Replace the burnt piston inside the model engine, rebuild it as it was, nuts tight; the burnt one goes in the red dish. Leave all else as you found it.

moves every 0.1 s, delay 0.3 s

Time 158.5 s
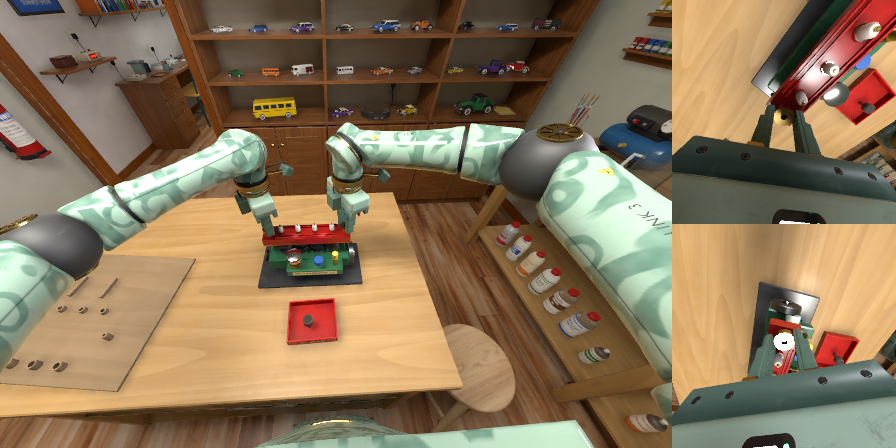C546 R502610352500600500540500408026e561542313 L453611349500600501541501409026e403563295

R497499501500545500500 L499498499500546500500e505510498
R497499501500534500510e500509499 L499498499500535500510
R497499501501519501508 L499498499500519500508
hold
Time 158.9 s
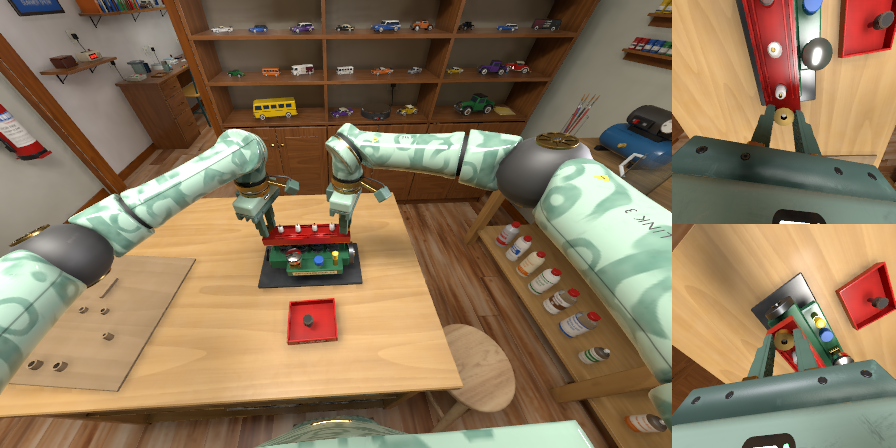C546 R502610352500600500459500409026e562545313 L453611349500600501460500408026e405567295

R500499500 L500499499500501500500
R501499500500497500500 L501499499500497501500
R501496499500480500500 L500496500500480500500
R500492499500461500500 L500492500500462500500
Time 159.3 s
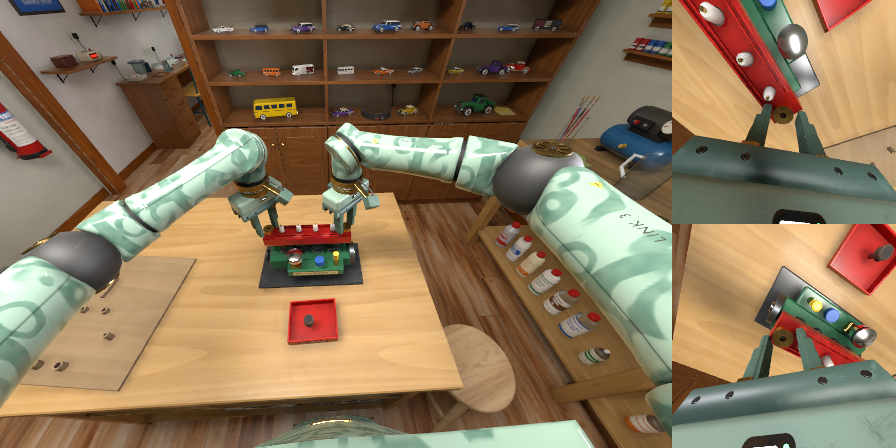C546 R502610352500600500432500426034e562547313 L453611349500600501433501426034e406569294

R500490499500450500500 L500490499500451500500
R500490499500447500500 L500490499500446500500
R500490500500445501500 L500490500500444500500
R500491500500444501500 L500491499500444500500
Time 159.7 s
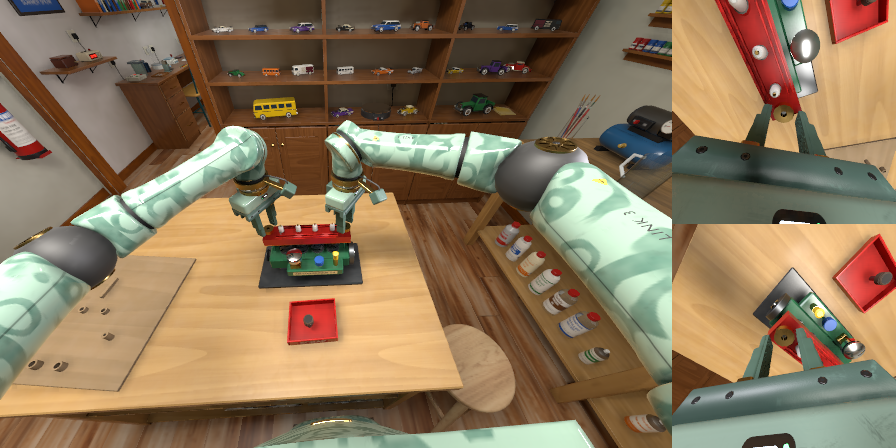C546 R502609352500600500458500409034e562545313 L453609349500600500457500410034e405566295

R500494499500444500500 L500494499500444500500
R500497499500444500500 L500498499500444499500e498490501
R500499500500444500500 L500499500500444499500
R500500500500444501500 L500500500500445500500
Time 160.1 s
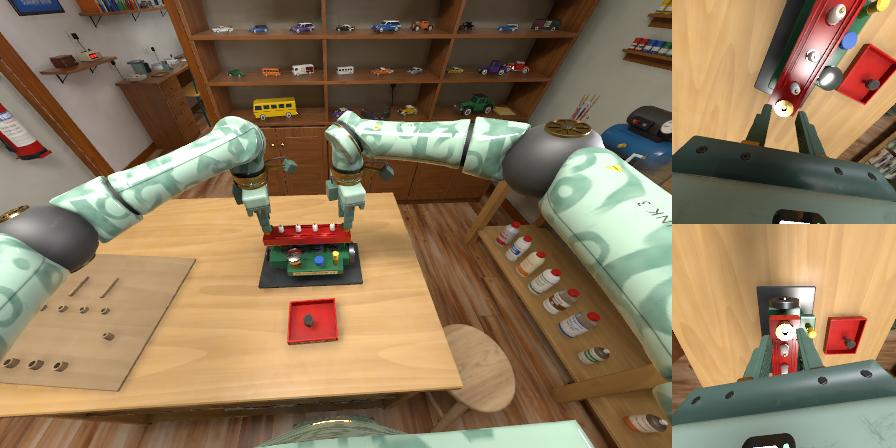C546 R502605352499600500538500407034e562540313 L453606349499600500538501407034e403558296

R500500500500444501500 L500499500500444500500
R500499499501445501500 L500499499500444500500
R500499499501444500500 L500499499500445500500
R500501499500444500500 L500501499500445500500
